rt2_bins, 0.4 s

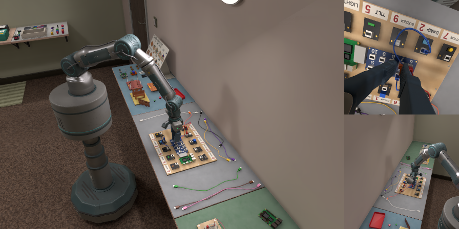R 284 -574 54, 0 1 -100, 39 92 1, 13. Base. Camera -499 -1428 1063, 54 60 -58, 73 -68 -3

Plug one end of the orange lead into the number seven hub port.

0 129 132 144 128 128 128 218 128 128 128
